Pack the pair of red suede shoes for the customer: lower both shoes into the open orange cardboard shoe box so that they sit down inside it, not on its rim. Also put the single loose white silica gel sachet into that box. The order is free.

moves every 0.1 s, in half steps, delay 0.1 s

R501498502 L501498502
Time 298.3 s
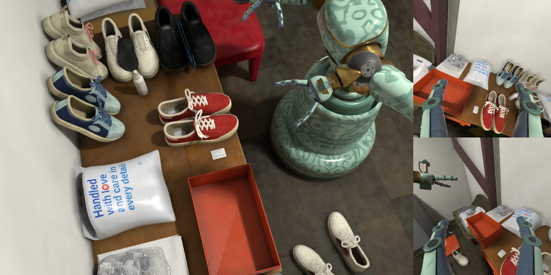C566 R528691416469514406406511533083t500451596i500549597e520734488 L538684350412539473460469586083t500550596i500451597e628693338

R499504502 L499504502
R498520501e495526495 L499520502e496516501
R498538499e490544491 L498538499e496534501
R500548500501500498500e489550493 L498548499501500498500e494546498
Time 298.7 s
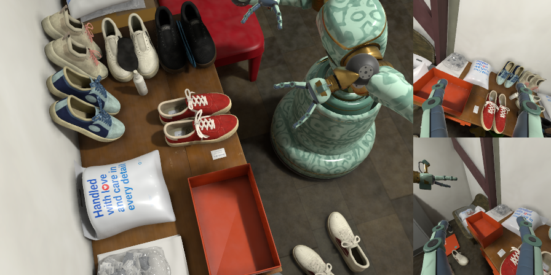C566 R528694416469514406406511533083t500450596i500549597e520737488 L537687350412540473460469586083t500550596i500451597e628694338

R501548502e489550495 L501548502e495548497
R503544503e489548495 L503544503e495550497
R506534502499500502500e487538493 L506534502499500502500e494546498
R508520502e486524490 L508520502e498536501
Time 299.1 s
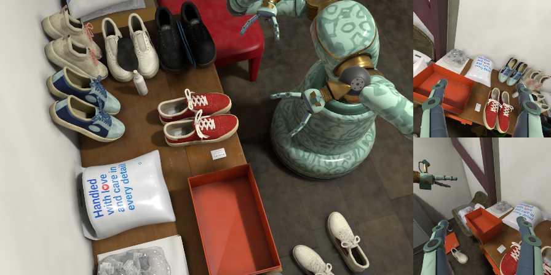C566 R527704416469515406406512533083t500450596i500549597e517747487 L537697350412541474460469586083t500550596i500451597e627705338

R505504503499500502500 L507504504
R503498503
hold
hold
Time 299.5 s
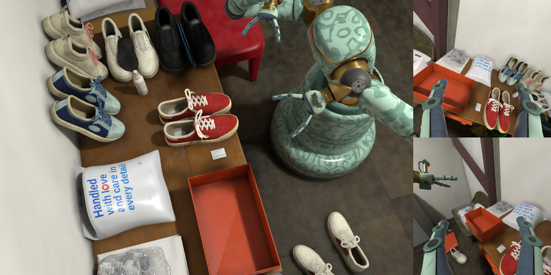C566 R528706416469514406406510533083t500450596i500549597e516749485 L538699350412540474460468586083t500550596i500451597e627710338

hold
L500500500
L500506492
L498516475501498498500
L492534459503498495500
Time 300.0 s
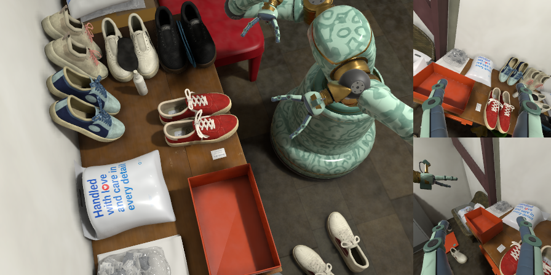C566 R528707416469514406406510533083t500450596i500549597e516749485 L537700349412540474460468586083t500550596i500451597e627711337

L487554445504498493500
L479574437505500489500
L470598441504504485500
L461620453503508480500
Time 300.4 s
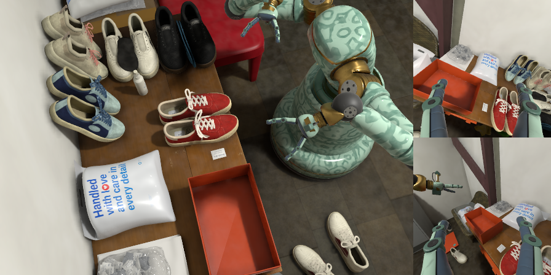C566 R528707416469514406406510533083t500450596i500549597e516749485 L534712338415546474457468585083t500550596i500451597e623722331

L451636475500514477500e444594475
L442646501498520475500e436594485
L436650531494528474500e425602495
L434642564490536475500e414600507
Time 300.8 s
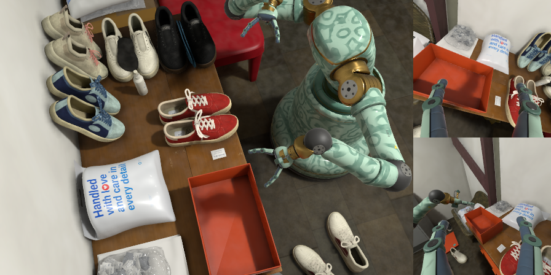C566 R528707416469514406406510533083t500450596i500549597e516749485 L523741332422560483461474589083t500550596i500451597e612743326

L436630587488540476500e411592518
L443610601487542480500
L452592607486540484500
L463572604484538490500
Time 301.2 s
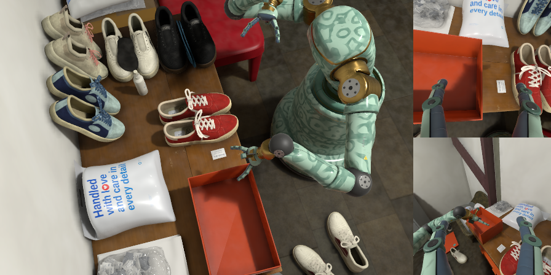C566 R528707416469514406406510533083t500450596i500549597e516749485 L509771349431573499486487598083t500550596i500451597e594762329

L475552591486532492500
L484534570489526495500
L492520546492516498500
L499508520496508499500
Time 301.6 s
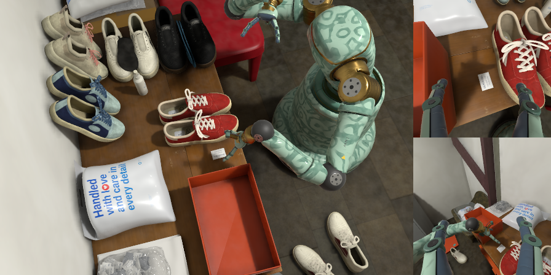C566 R528707416469514406406510533083t500450596i500549597e516749485 L502783369437577508510498599083t500550596i500451597e581771336

L500500506
hold
R502498501
hold
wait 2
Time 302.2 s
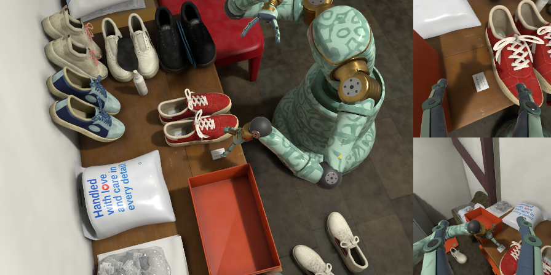C566 R528707416469514406406510533083t500450596i500549597e516749485 L502785372438578509514500599083t500550596i500451597e580772337

L502496501
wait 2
L502500501t500499500i500501500
L502510501t500490500i500512500
L500520500t500488500
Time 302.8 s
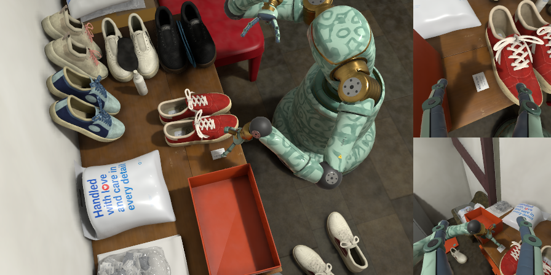C566 R528707416469514406406510533083t500450596i500549597e516749485 L502784372438578509514500599083t500549596i500451597e580772337

L498528499t500489500i500511500
L498530501t500492499i500503499
L498532501500502500500t500495500i500504500
L498532501t500501500i500505500
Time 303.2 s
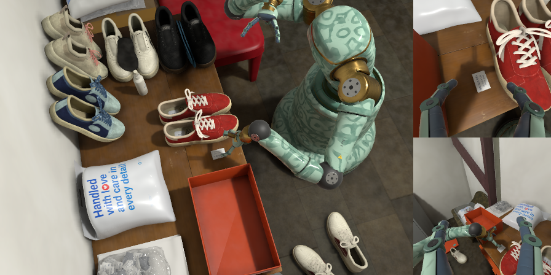C566 R528707416469514406406510533083t500450596i500549597e516749485 L502789371438578509514500599063t500537597i500463597e581774337

L496532499t500494501i500519499
L498534501498502501500t500499500i500502500
L498534501t500495500i500507500
L496534501t500502499i500492500
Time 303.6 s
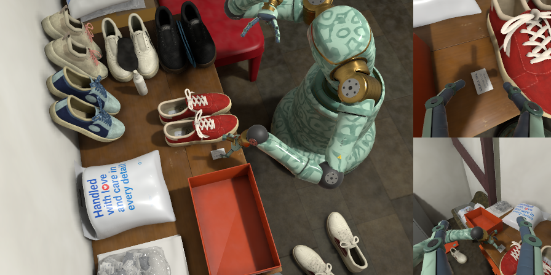C566 R528707416469514406406510533083t500450596i500549597e516749485 L501797371438578509515500599048t500532597i500473597e582777338

L494536500
L491538502
L489536501
L489532501i500499500
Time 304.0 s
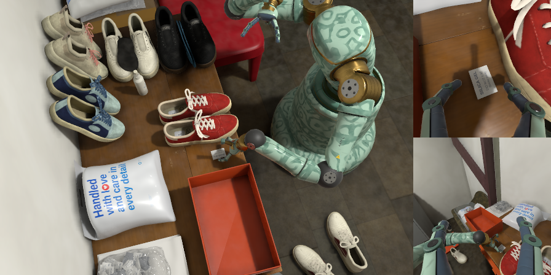C566 R528707416469514406406510533083t500450596i500549597e516749485 L499806371438578509515501599054t500533596i500468597e583780340

L493526502
L495518503
hold
hold
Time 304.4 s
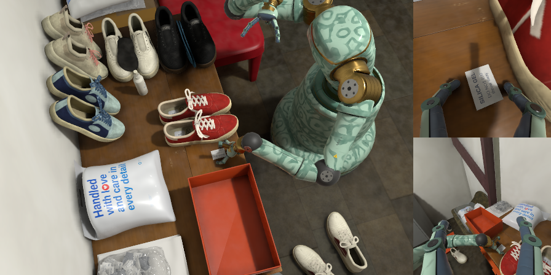C566 R528706416469514406406510533083t500450596i500549597e516749485 L497812372437577509515501599056t500534596i500467597e582782342

Lt500488500i500512500
hold
hold
Lt500491500i500507500
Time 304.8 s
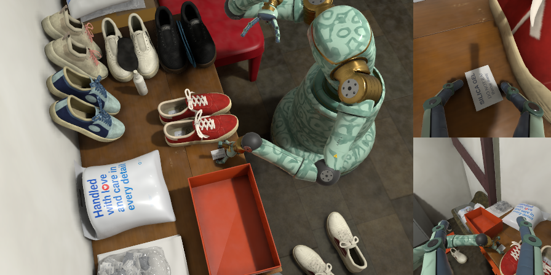C566 R528707416469514406406510533083t500450596i500549597e516749485 L497812372437577509516501599047t500529596i500471597e582782342

Li500505500
Lt500496500i500505500
Lt500495500
Li500505500
hold
Li500505500
Lt500495500i500501500
Lt500499500
Lt500489498i500515497
Lt500479494i500528490
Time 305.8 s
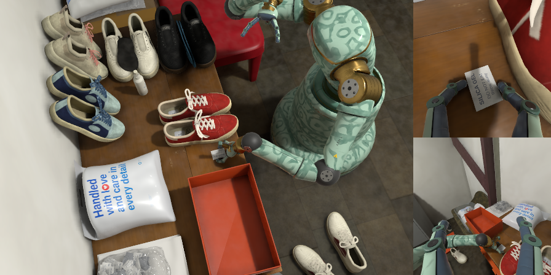C566 R528707416469514406406510533083t500450596i500549597e516749485 L497812372437577510516500599039t500526597i500475597e582782342

Lt500472489i500536482
Lt500475490i500527485
L500500500500500500500t500488496i500512496
Lt500484493i500515493
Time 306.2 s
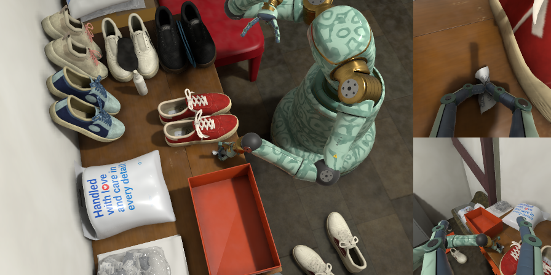C566 R528707416469514406406510533083t500450596i500549597e516749485 L497812372437577509516500599000t500509592i500498589e582782342

Lt500483491i500517491
Lt500481489i500518489
Li500518489
Lt500480489
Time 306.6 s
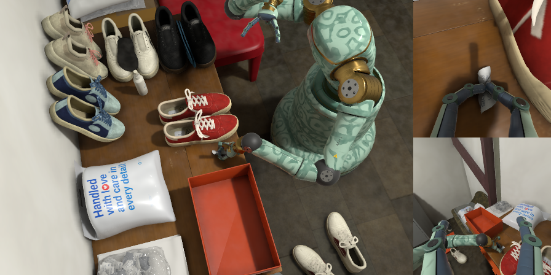C566 R528706416469514406406510533083t500450596i500549597e516749485 L497812372437577510516500599000t500510594i500499590e582782342

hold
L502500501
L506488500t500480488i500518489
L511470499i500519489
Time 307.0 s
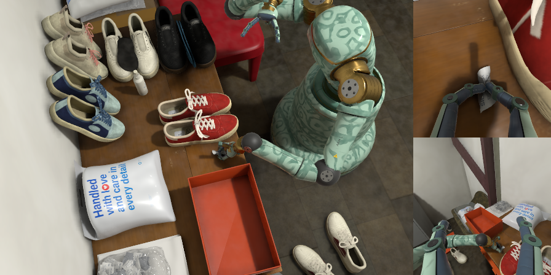C566 R528707416469514406406511533083t500450596i500549597e516749485 L497812372438578510516500599000t500509595i500499590e582782342

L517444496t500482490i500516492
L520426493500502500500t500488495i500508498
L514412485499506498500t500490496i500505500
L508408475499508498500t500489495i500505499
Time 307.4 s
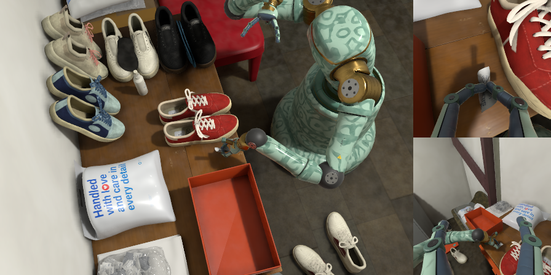C566 R528706416469514406406510533083t500450596i500549597e516749485 L500799370438578510517500599000t500510596i500500591e583778339

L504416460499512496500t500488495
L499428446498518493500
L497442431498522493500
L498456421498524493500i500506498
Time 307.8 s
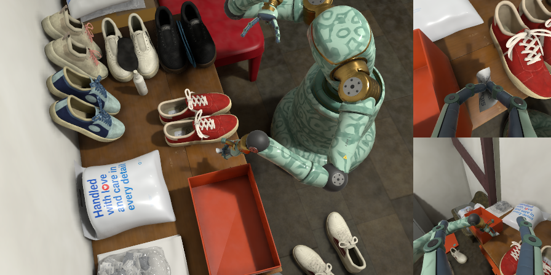C566 R528706416469514406406510533083t500450596i500549597e516749485 L501782360443580516528501596000t500510597i500500592e582768334

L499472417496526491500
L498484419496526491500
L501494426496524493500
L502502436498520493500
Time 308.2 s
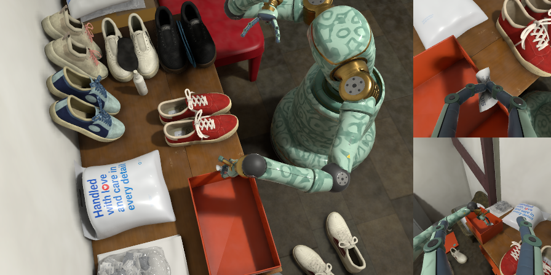C566 R528707416469514406406510533083t500450596i500549597e516749485 L500777344451584523543500590000t500510597i500500591e582761332

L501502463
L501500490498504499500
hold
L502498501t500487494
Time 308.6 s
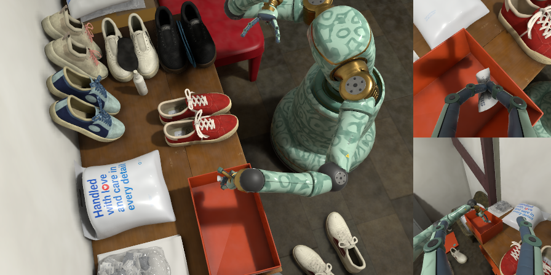C566 R528707416469514406406510533083t500450596i500549597e516749485 L500778335456586527552500586000t500511597i500501591e580760332

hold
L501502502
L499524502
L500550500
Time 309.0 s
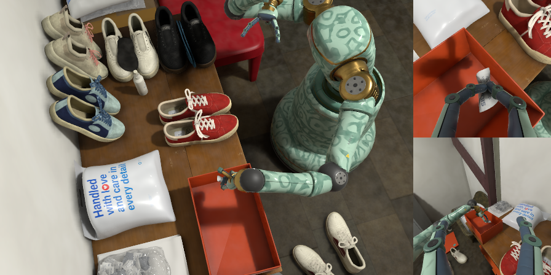C566 R528706416469514406406510533083t500450596i500549597e516749485 L500779335455585526552500586000t500510597i500501591e580760332

L500570500
L500578500
L500578500
L499574502500502500500
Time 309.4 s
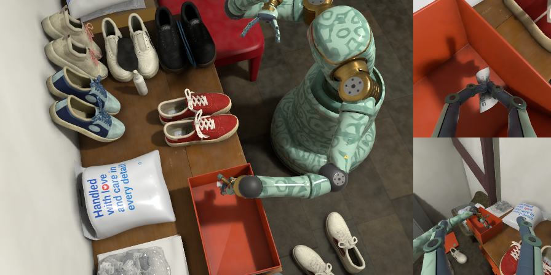C566 R528707416469514406406510533083t500450596i500549597e516749485 L500795335456586527552500586000t500511597i500501590e581765333

L501560502
L502546501
L502532501
L501522502i500504500
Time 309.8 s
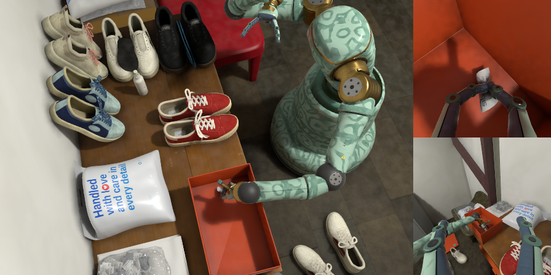C566 R528707416469514406406510533083t500450596i500549597e516749485 L500807335456586527553500585000t500511597i500502590e581770335

Lt500492496i500498503
Lt500502499i500487506
L502498501t500510500i500479506
Lt500513501i500481504
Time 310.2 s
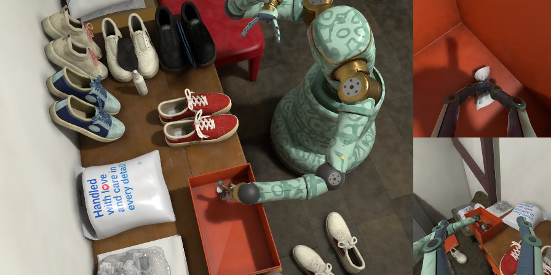C566 R528707416469514406406510533083t500450596i500549597e516749485 L500810335456586527552500585002t500509596i500496594e581771336

Li500487502
hold
hold
hold
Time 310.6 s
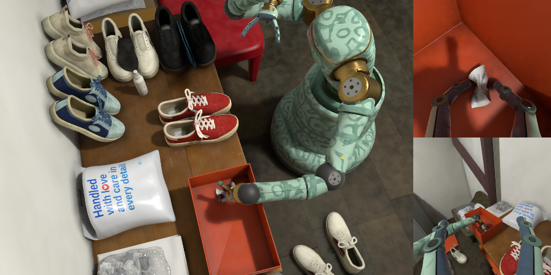C566 R528707416469514406406510533083t500450596i500549597e516749485 L500810335456586527552500585029t500520596i500480597e581771336

hold
hold
hold
L499478502
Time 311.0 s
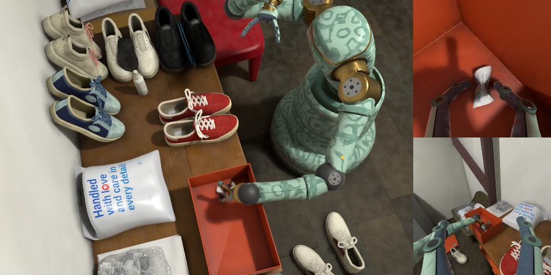C566 R528707416469514406406510533083t500450596i500549597e516749485 L500810335456586527552500585029t500520596i500480597e581771336

L501456502
L502434501
L501422502
L498414506
